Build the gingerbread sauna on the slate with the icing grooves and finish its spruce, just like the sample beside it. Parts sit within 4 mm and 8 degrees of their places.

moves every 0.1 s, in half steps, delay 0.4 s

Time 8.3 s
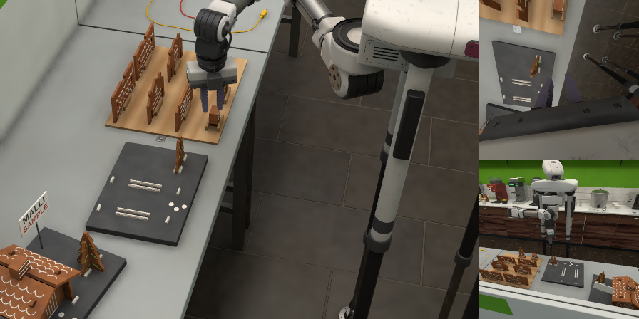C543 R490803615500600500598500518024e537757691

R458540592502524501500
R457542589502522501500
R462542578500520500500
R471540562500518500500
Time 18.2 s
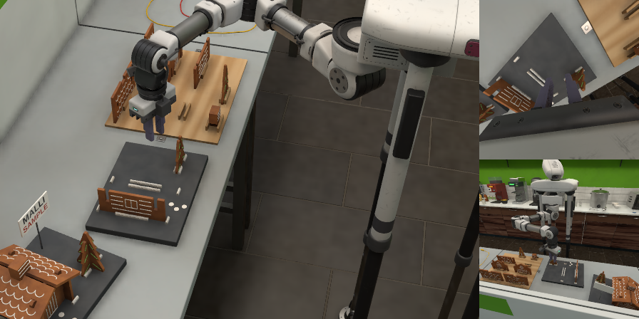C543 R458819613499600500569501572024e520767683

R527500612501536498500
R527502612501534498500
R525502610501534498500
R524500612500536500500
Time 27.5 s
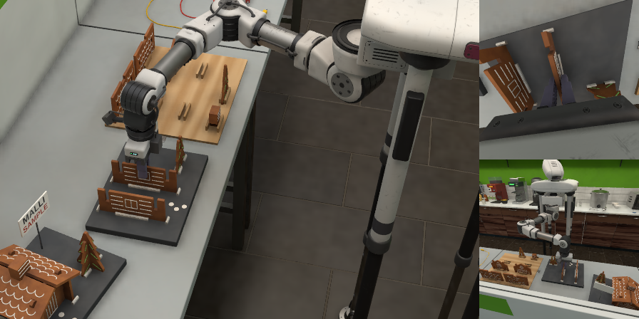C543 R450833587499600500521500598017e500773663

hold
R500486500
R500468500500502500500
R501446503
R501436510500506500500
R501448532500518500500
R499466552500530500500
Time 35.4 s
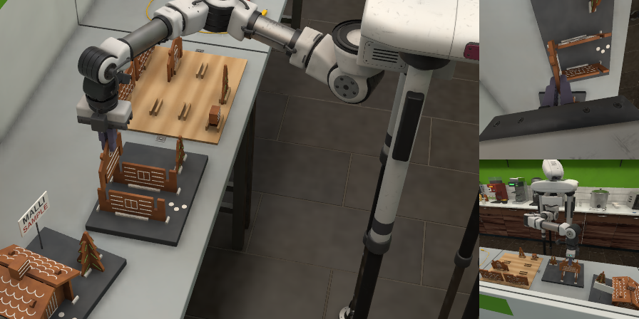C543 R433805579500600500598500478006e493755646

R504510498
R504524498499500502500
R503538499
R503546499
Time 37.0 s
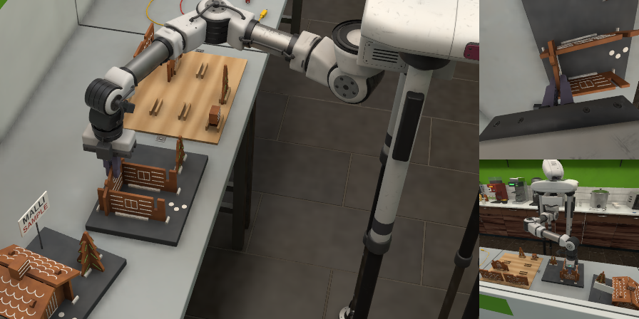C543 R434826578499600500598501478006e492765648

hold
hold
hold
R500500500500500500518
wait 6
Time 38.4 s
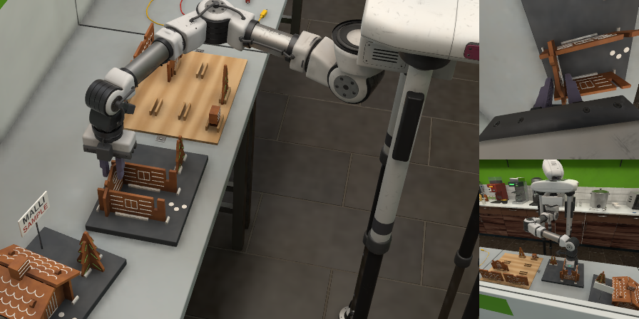C543 R434826578499600500598501478024e492765648

R500470500
R499450502
R502440508
R509446537
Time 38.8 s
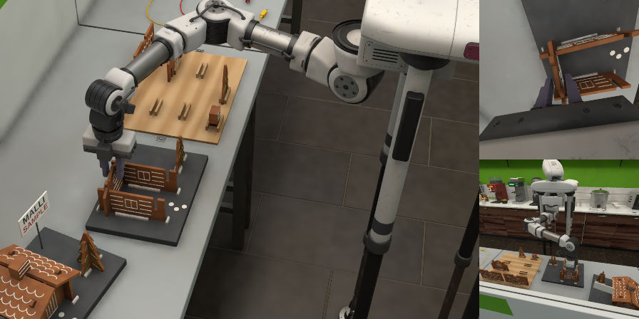C543 R434825578499600500598501478024e492764648

R514462572
R518480596
R518492603
R518500606
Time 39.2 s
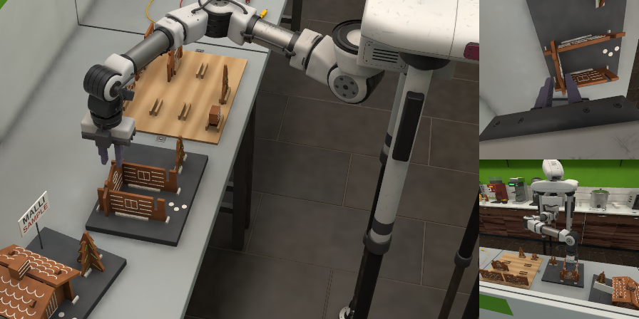C543 R434815580499600500598501478024e492760648

R520502607
R520500607498500499500
R520500607
R520500607
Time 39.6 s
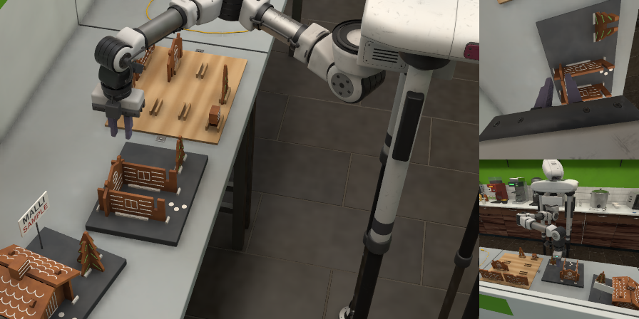C543 R438811600498600500598502478024e501757662

R521500605501500498500
R519500604
R518502606
R520502607
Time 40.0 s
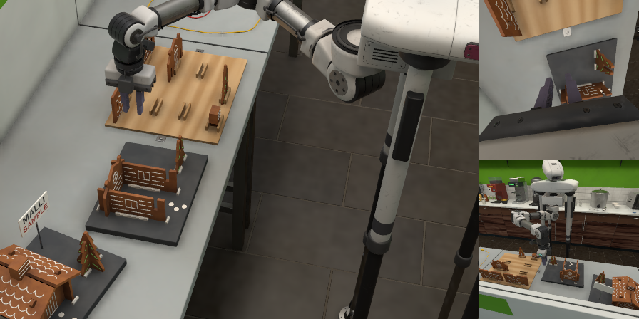C543 R443811623499600500598501478024e514758676

R520500607
R518500606
R518500606e550512526
R520502607
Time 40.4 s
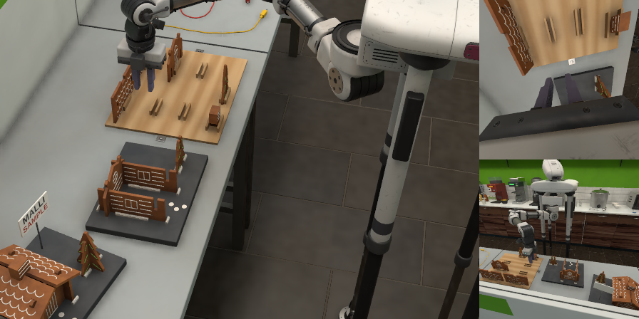C543 R448811645499600500598501478024e527758686

R520502607
R520500607
R518500606
R518504606
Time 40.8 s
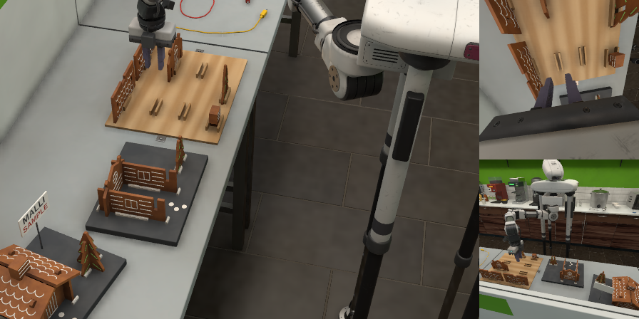C543 R453811668499600500598501478024e538760692

R519508604
R518512592498500499500
R514518577
R508520549
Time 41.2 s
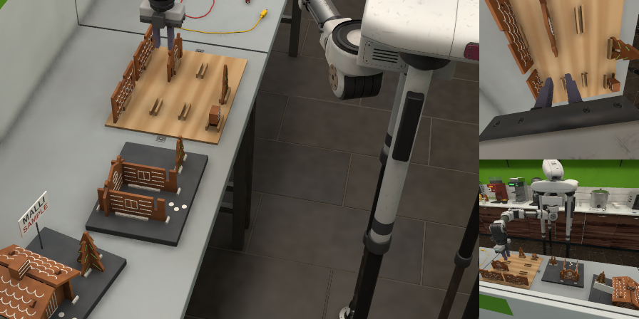C543 R457812691500600500598500478024e547761695

R504518522
R501512506
R501508503
hold
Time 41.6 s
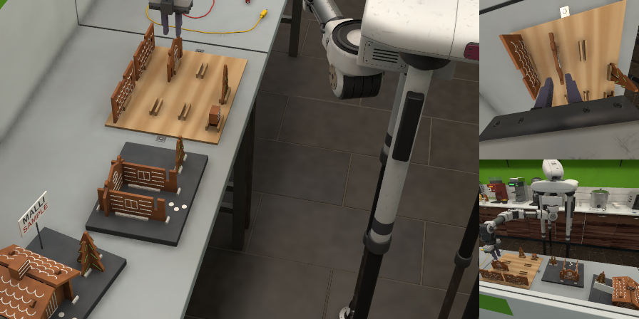C543 R461815709500600499598500478024e550763697

R500502500
hold
hold
R500512500502500501500
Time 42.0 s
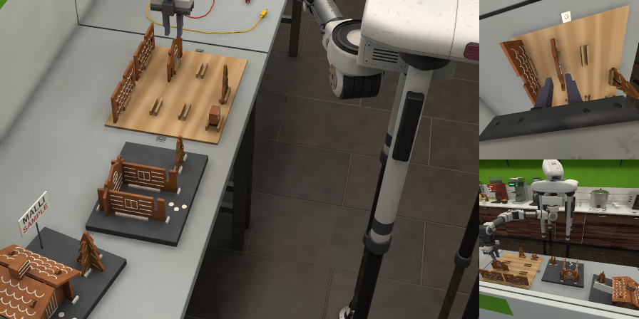C543 R462817711500600499598500478024e551765697

R502526501503500502500
R503538499
R500540500
R500538500
R498532499
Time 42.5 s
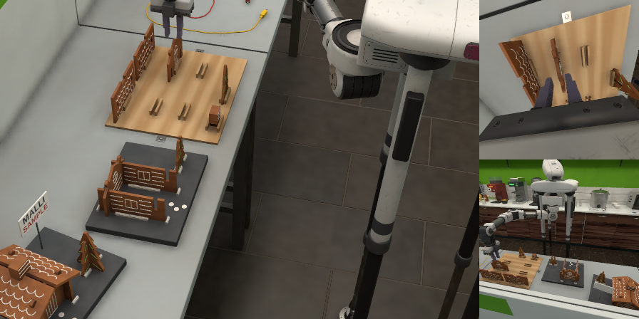C543 R462819711500600500598500478024e551765697

R500518500
hold
hold
R500500500500500500482
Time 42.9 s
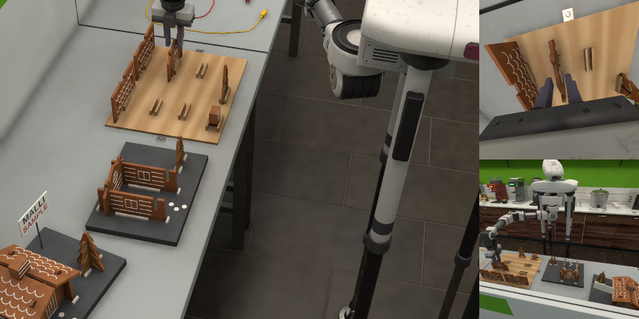C543 R462827711499600501598501478024e552769697

hold
hold
hold
hold
hold
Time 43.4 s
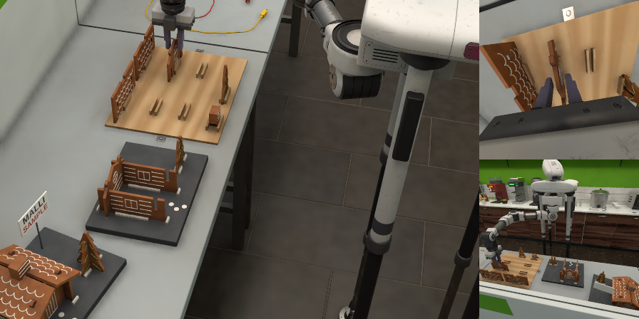C543 R462828711499600501598501478024e552770698

R500498500500500500497
hold
hold
R500500500
R500500500500500500506
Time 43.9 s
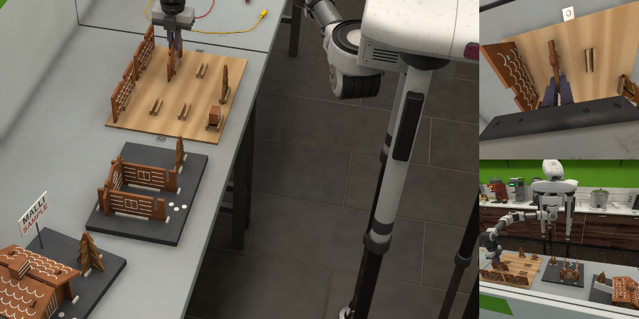C543 R462828711499600501598501478006e552770698

R500492500
R500474500
R501456484
R501446455
R502450425
R502464403
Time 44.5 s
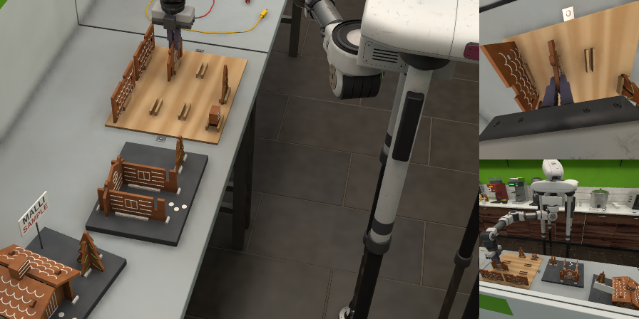C543 R462827711499600501598501478006e552770698

R503480391
R502484389
R502484389e480494494
R503486387
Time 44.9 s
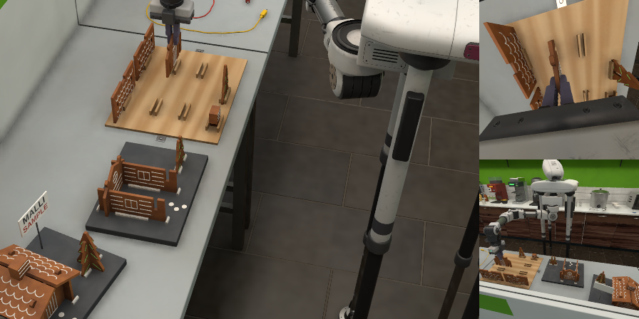C543 R462816697499600501598501478006e553763697

R503486387
R502484389
R502484389
R502486389
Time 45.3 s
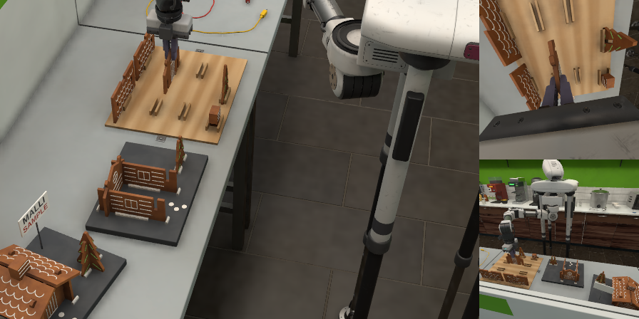C543 R462813676499600501598501478006e550761696

R502486389
R502484389
R502484389
R502484389
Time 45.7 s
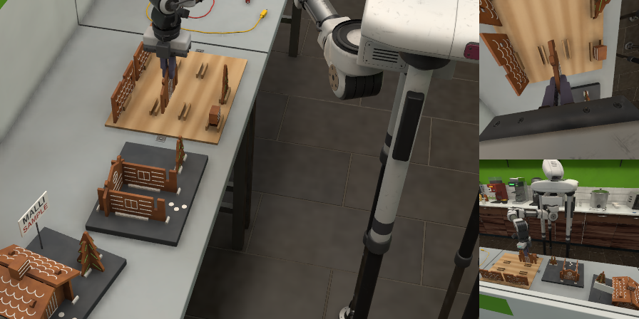C543 R462810649499600501598501478006e541758693

R503486387499500497500
R502486389
R502486389
R502484389
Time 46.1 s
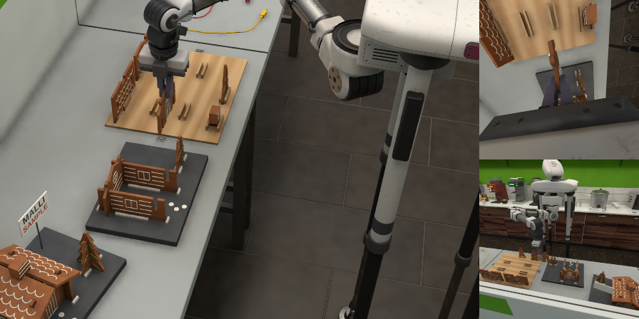C543 R462807628499600501598501478006e532755688

R502486389
R502490389
R503494394
R502500403
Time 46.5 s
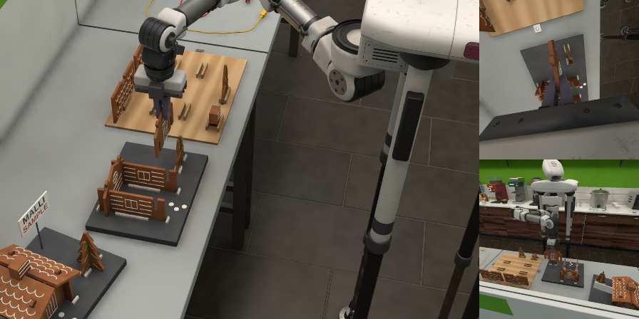C543 R462804604500600501598500478006e517751677

R501508426
R502514458
R502516482
R501512496
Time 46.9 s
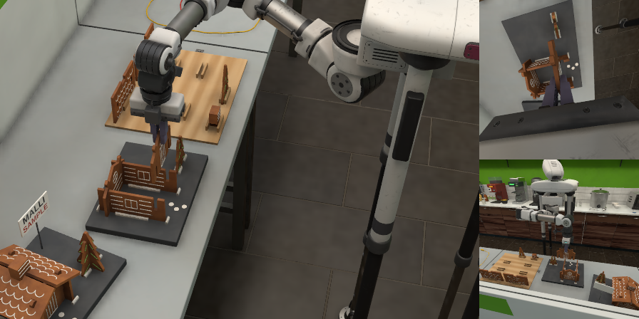C543 R462802580500600501598500478006e504748662

hold
hold
R500500500
hold
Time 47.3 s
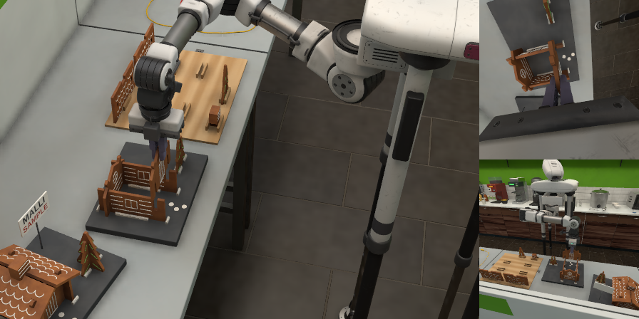C543 R462805572500600500598500478006e499748654

hold
R500512500
R502526501501500503500
R502540501
R502544501
R500540500
R500534500
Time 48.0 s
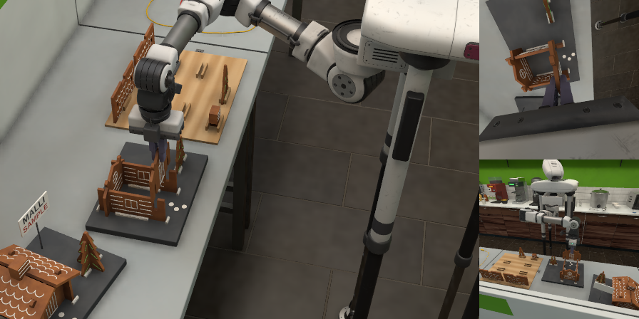C543 R462807572500600500598500478006e498749654

R500532500
R500534500
R500534500
R500532500
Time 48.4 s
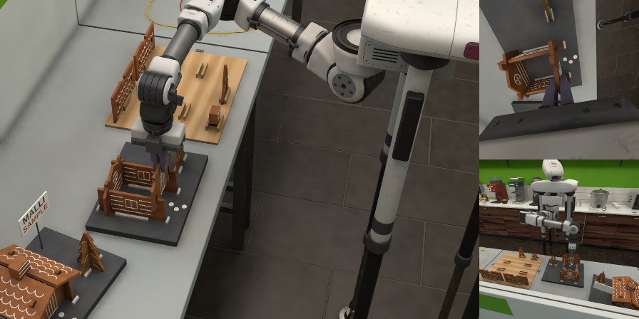C543 R462816572499600500598501478006e498753655

R500524500
R500516500
R500508500
hold
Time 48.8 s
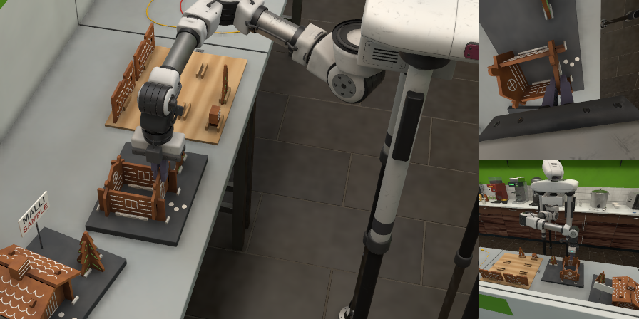C543 R462822572499600500598501478006e497756655

R500502500
hold
R500502500500500500518
hold
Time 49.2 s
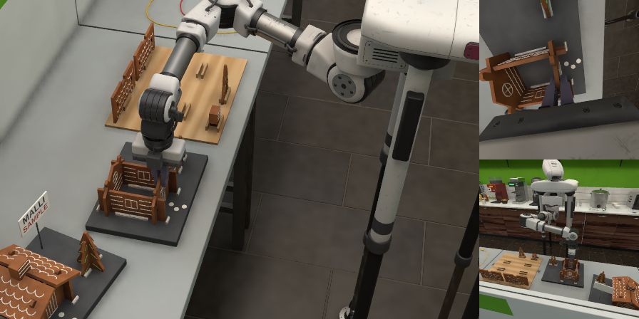C543 R462826572499600500598501478006e496758655

hold
hold
hold
hold
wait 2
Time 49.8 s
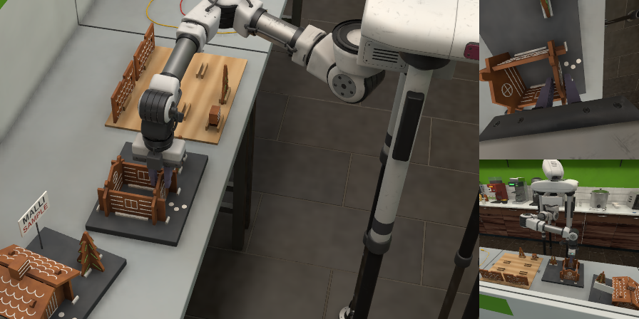C543 R462827572499600501598501478024e496758655

R500484500e500502500
R500464500e503490502
R500446500
R497436508
R486448539
